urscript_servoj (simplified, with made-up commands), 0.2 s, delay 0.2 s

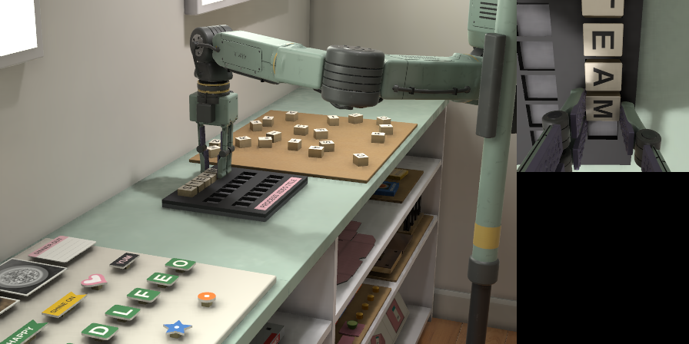R joints -97 97 89 93 83 91 58, 578 414 39, 0 0 -100, 82 58 0, 29. Torso joints 554. Base. Camera -855 1239 547, 80 -52 -30, -54 -84 0
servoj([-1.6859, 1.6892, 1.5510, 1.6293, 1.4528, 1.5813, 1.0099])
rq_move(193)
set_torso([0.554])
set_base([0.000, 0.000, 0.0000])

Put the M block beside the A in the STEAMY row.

servoj([-1.6863, 1.6876, 1.5532, 1.6314, 1.4550, 1.5787, 1.0088])
rq_move(172)
set_base([0.000, 0.000, 0.0001])
